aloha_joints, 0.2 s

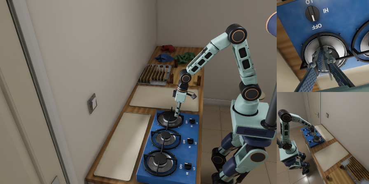R joints -3 16 7 124 -4 33 13, 446 69 980, 13 2 -99, 0 100 2, 5. Torso joints 390. Base. Camera 339 1294 1886, 24 -82 -51, -97 -25 -5
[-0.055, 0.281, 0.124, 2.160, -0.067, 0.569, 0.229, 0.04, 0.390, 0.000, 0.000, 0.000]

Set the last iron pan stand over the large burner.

[-0.054, 0.282, 0.125, 2.158, -0.064, 0.572, 0.226, 0.13, 0.390, 0.000, 0.000, 0.000]
